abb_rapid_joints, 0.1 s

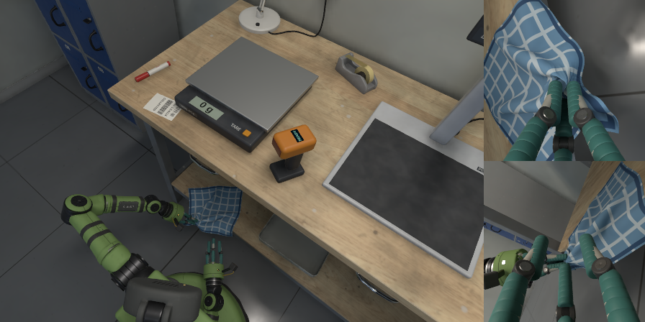R joints -30 -7 -37 120 -142 14 -32, 361 124 337, 77 64 2, 57 -67 -46, 37. L joints -4 96 -30 123 -68 21 -78, 394 276 286, 40 -55 -73, -92 -22 -33, 7. Torso joints 134. Camera 92 -179 1616, 44 31 -84, 61 -79 3
T_ROB_R: MoveAbsJ [-29.6,-6.6,-36.8,119.9,-141.6,14.3,-32.2], vmax, fine, tool0;
T_ROB_R: g_MoveTo 36.8;
T_ROB_L: MoveAbsJ [-4.1,95.7,-30.0,122.6,-67.7,20.9,-78.2], vmax, fine, tool0;
T_ROB_L: g_MoveTo 6.9;
Set_torso [133.8];

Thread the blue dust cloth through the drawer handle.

T_ROB_R: MoveAbsJ [-29.8,-6.9,-36.6,120.0,-141.6,14.6,-32.4], vmax, fine, tool0;
T_ROB_L: MoveAbsJ [5.4,99.9,-46.7,125.7,-46.2,13.5,-102.8], vmax, fine, tool0;
T_ROB_L: g_MoveTo 7.9;
